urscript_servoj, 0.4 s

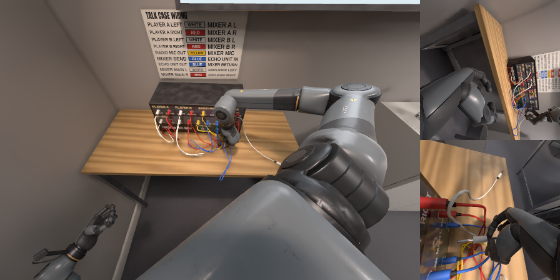R joints 21 86 -40 108 -103 83 13, 422 -364 888, 47 4 -88, -84 -30 -46, 0, tips 16 37 108, 24 52 109, 6 45 63, -14 43 56. L joints -1 53 -47 76 -9 54 158, 424 200 825, -11 -98 19, -85 19 49, 12, tips 17 -26 108, 26 -66 109, 6 -44 75, -13 -40 67. Torso joints 696. Base. Head -35 52. Camera 111 -43 1443, 50 -36 -79, -58 -82 0
servoj([0.3750, 1.4952, -0.6963, 1.8919, -1.8033, 1.4492, 0.2303]) # right
rq_move(255) # right
set_thumb([0.016, 0.037, 0.108]) # right
set_index([0.024, 0.052, 0.109]) # right
set_middle([0.006, 0.045, 0.063]) # right
set_ring([-0.014, 0.043, 0.056]) # right
servoj([-0.0193, 0.9329, -0.8230, 1.3308, -0.1557, 0.9492, 2.7507]) # left
rq_move(223) # left
set_thumb([0.017, -0.026, 0.108]) # left
set_index([0.026, -0.066, 0.109]) # left
set_middle([0.006, -0.044, 0.075]) # left
set_ring([-0.013, -0.040, 0.067]) # left
set_torso([0.696])
set_base([0.000, 0.000, 0.0000])
set_head([-0.6164, 0.9089])

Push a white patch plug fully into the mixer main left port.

servoj([0.4125, 1.4483, -0.6971, 1.7704, -1.7647, 1.4848, 0.1724]) # right
set_thumb([0.019, 0.049, 0.101]) # right
set_index([0.023, 0.042, 0.102]) # right
set_ring([-0.013, 0.043, 0.056]) # right
rq_move(222) # left
set_thumb([0.017, -0.026, 0.107]) # left
set_index([0.026, -0.067, 0.109]) # left
set_base([0.000, 0.000, 0.0004])
